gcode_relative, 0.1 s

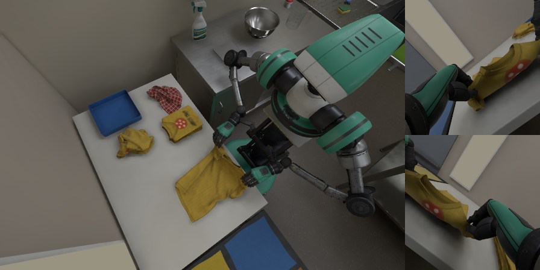R 386 -115 899, 55 19 -81, 79 18 58, 0, tips 17 36 124, 23 51 126, 3 49 126, -13 47 122, -28 49 109. L 388 111 898, 57 -12 -81, -79 16 -59, 0, tips 14 -41 125, 21 -51 126, 3 -51 126, -13 -47 122, -27 -49 109. Base. Camera 743 164 1916, -28 -34 -90, -83 55 5

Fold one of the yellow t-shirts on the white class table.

T1 G91 G1 X-6.8 Y-0.5 Z-6.6 A0.2 B-0.4 C0.0 S0.0
T2 G91 G1 X-7.3 Y-0.4 Z-7.0 A-0.1 B-0.5 C0.0 S0.5
